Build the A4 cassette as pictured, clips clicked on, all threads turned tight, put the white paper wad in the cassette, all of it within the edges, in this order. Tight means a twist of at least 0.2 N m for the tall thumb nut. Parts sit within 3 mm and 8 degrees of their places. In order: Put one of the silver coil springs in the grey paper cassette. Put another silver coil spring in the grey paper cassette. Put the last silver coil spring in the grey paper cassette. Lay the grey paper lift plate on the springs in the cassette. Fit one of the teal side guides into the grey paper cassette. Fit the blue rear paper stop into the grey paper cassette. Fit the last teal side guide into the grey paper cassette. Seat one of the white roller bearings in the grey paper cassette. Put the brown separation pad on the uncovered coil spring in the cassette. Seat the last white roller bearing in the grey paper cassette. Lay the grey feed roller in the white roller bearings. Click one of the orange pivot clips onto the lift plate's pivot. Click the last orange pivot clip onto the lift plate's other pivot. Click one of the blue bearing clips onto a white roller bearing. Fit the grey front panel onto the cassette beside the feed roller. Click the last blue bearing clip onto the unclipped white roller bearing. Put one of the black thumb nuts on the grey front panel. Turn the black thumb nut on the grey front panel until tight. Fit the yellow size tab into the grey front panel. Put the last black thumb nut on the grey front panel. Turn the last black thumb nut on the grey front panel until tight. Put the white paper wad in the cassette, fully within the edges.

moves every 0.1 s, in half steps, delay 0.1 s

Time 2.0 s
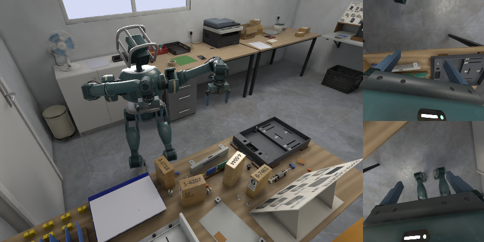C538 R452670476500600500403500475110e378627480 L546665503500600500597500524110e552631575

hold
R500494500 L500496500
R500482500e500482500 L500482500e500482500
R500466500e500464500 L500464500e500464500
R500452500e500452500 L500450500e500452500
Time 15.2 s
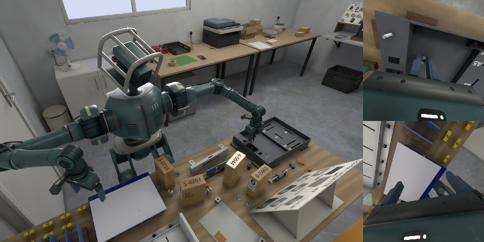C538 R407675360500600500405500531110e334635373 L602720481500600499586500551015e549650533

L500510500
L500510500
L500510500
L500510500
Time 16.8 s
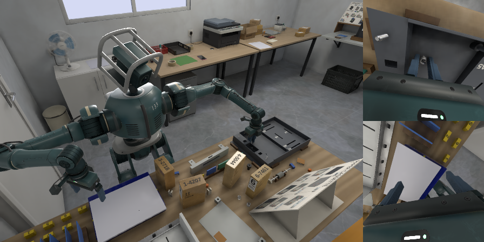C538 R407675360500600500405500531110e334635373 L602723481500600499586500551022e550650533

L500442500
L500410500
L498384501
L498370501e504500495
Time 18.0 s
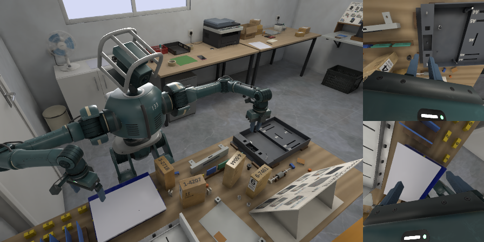C538 R407675360500600500405500531110e334635373 L590677451503600504598496520025e561639517

L452500385504536500500e531454412
L452500385504534500500
L454496386504534500500
L453500387505536502503
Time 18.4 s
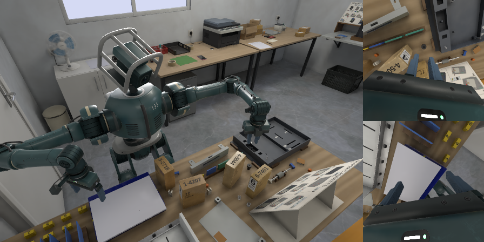C538 R407675360500600500405500531110e334635373 L580677427504600507600496495025e567630497

L452500385505536502500
L452500385505536502500
L452500385505534502500
L452502385505534502500e477480380
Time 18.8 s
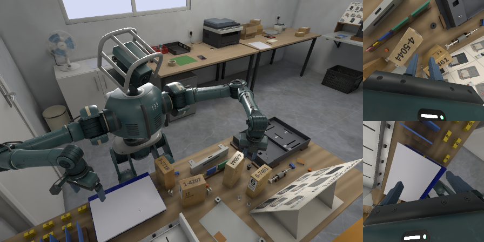C538 R407675360500600500405500531110e334635373 L571677406505599511596498472028e567626478

L457526398504532500500e473492394
L464560415504528500500
L478596444503518501500
L492618473
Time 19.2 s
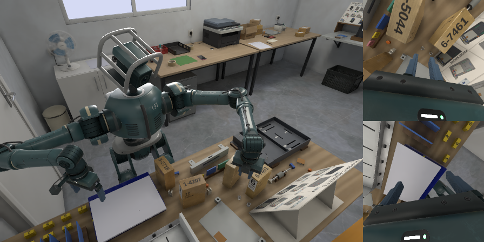C538 R407675360500600500405500531110e334635373 L562685386507599513588500452028e562625455

L502610495
L504580503e502528495
L501544502e500510496
L500520500e500504500
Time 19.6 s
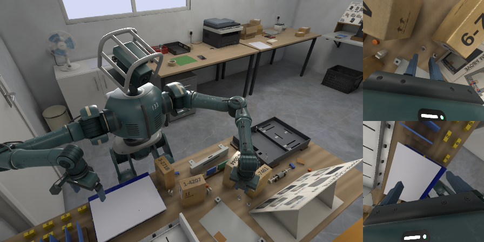C538 R407675360500600500405500531110e334635373 L562705384507599513587500451028e562634450

Le501504502
L501502502
hold
hold
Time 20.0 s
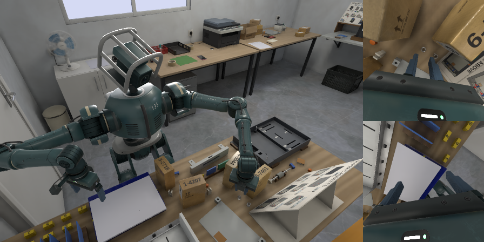C538 R407675360500600500405500531110e334635373 L562707384507599513587500451028e562635450

hold
L501516502
L503534505
L504546507
L504544507499500498500
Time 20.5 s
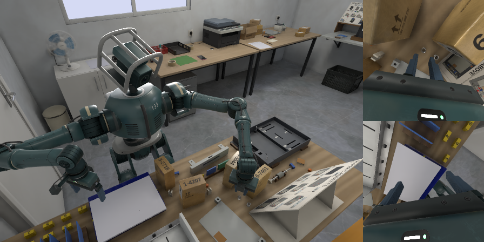C538 R407675360500600500405500531110e334635373 L562710385507599513587500451028e562637450

L503544505
L503542505
L503540505
L503536505
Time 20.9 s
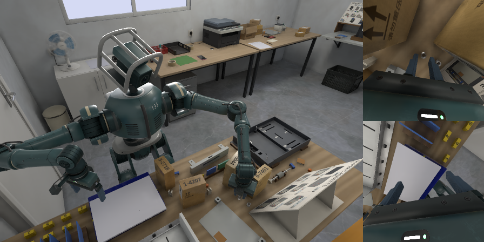C538 R407675360500600500405500531110e334635373 L563719386508599513587499451028e562641450

L502522503
hold
hold
L500500500500500500497
hold
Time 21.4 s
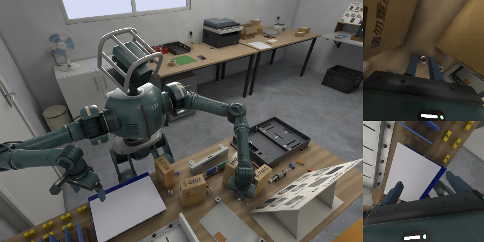C538 R407675360500600500405500531110e334635373 L563724387508599512587499451028e562644450

hold
L500500500500500500497
hold
L500500500500500500497
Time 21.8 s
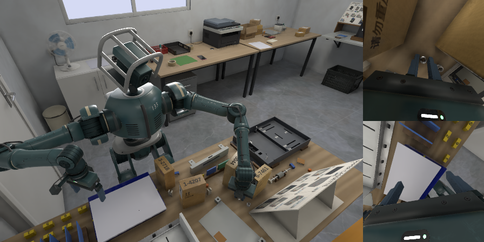C538 R407675360500600500405500531110e334635373 L563724387508599512587499451022e562644450

hold
L500500500500500500497
hold
L500500500500500500497
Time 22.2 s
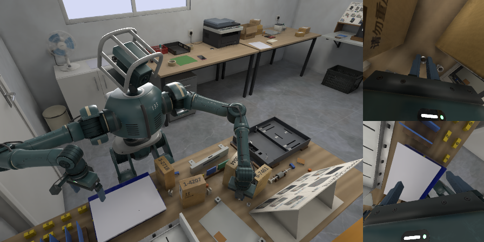C538 R407675360500600500405500531110e334635373 L563724387508599512587499451016e562644450

hold
hold
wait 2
L500478500
Re498500501 L500450500e504472507
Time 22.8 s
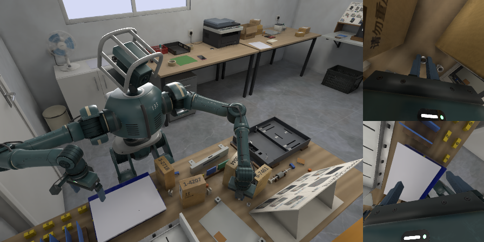C538 R407675360500600500405500531110e334635373 L563724387508599512587499451015e562644450

L500412500e505454513
L500386500e504448516
L500366500e502442515
L504368507e501446518
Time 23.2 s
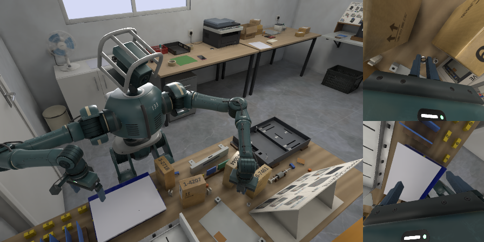C538 R407675360500600500405500531110e334635373 L563708387508599512587499451015e563636453

L527394535e509456545
L552428569e518474570
L574466596e523492595
L585490606
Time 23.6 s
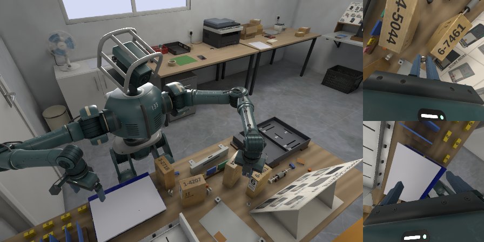C538 R407675360500600500405500531110e334635373 L568685394508599512587499451015e565627462

L587500610
L587502610503500501500
L587500610
L587500610
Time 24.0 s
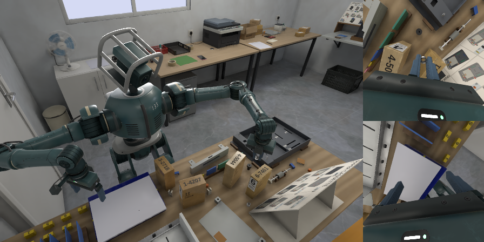C538 R407675360500600500405500531110e334635373 L586684416508599512587499451015e568629483

L585500611e492512576
L585502611
L587504610500500500500
L581514604
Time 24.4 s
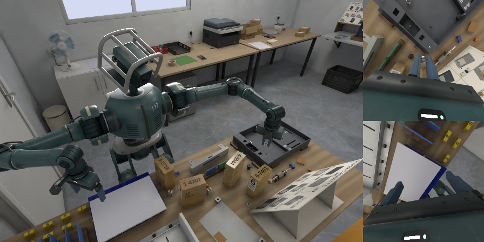C538 R407675360500600500405500531110e334636373 L604684439508599513587500451015e567633499

L559556577
L535600542
L516628516
L505626504e505512484
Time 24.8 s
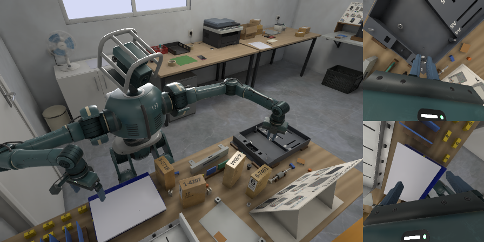C538 R407675360500600500405500531110e334636373 L617695455507599513587500451015e565638506

L500598500500500500500
L499562498
L499534498
L501514497
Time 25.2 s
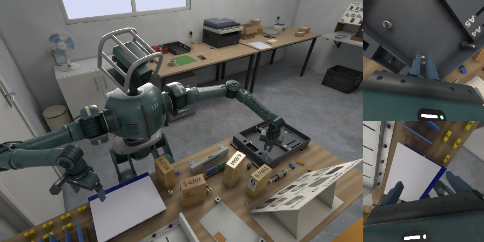C538 R407675360500600500405500531110e334635373 L617716456507599513587500451015e566640503

hold
L499500498
hold
hold
hold
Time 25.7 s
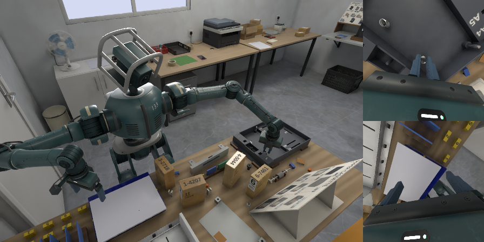C538 R407675360500600500405500531110e334635373 L617717456507599513587500451015e566640503

L500502500
L501506497
L501510497498500501500
L500512496
L499512498
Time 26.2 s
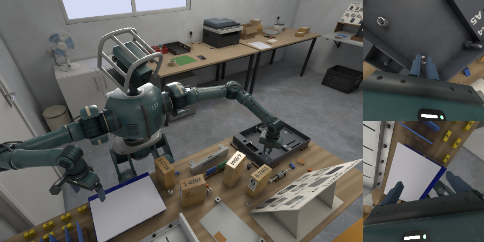C538 R407675360500600500405500531110e334635373 L617719455507599512587500451015e566640502

L500512500
L500512500
L502514499
L500512500
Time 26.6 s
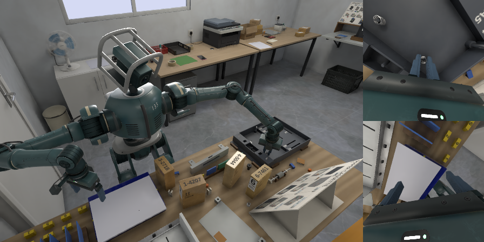C538 R407675360500600500405500531110e334635373 L617721455507599512587500451015e567641501

L500512500
hold
L500500500
hold
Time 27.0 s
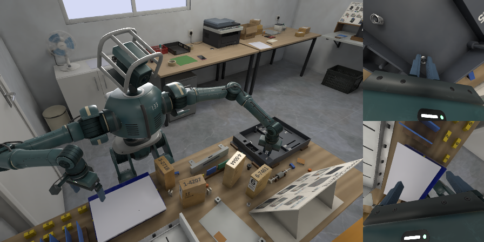C538 R407675360500600500405500531110e334635373 L617723455507599512587500451015e567641501

hold
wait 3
L500500500500500500507
hold
hold
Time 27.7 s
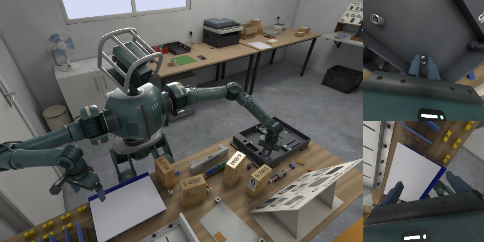C538 R407675360500600500405500531110e334635373 L617723455507599512587500451022e567641501

hold
L500498500
L499484498
L499464498
L499432498
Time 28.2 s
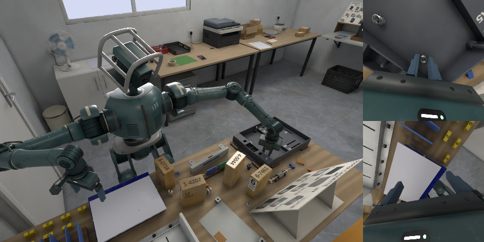C538 R407675360500600500405500531110e334635373 L617721455507599512587500451022e567641501

L498404501
L496378497
L494368494500498500500
L482380469500490500500
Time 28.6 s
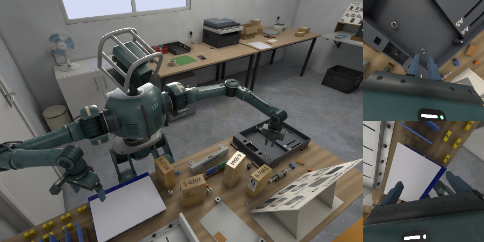C538 R407675360500600500405500531110e334635373 L617699455507599512587499451022e565639506

L465402437501482502500e508470461
L448440407501474502500e513466438
L440474394501470502503e511472430
L438496388500468500500e509476422
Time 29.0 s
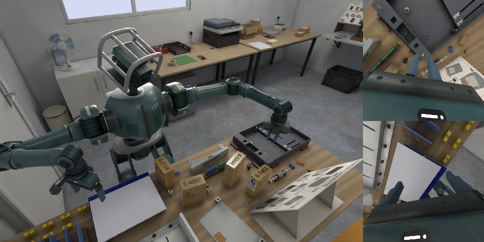C538 R407675360500600500405500531110e334635373 L609682440505599513593500464022e567633499

L436500385500468500500
L435498383498468501500
L436500385498468501500
L437500387500468500500
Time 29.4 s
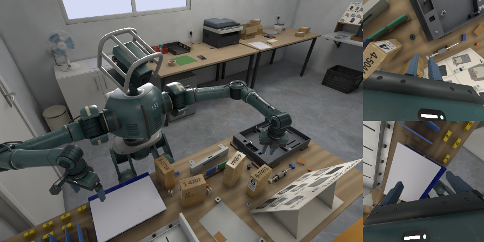C538 R407675360500600500405500531110e334635373 L596682417502599513599500486025e568629482

L437500387500468500503
L437500387500468500500e473490394
L437502387500468500500e463492392
L439516392500470500500
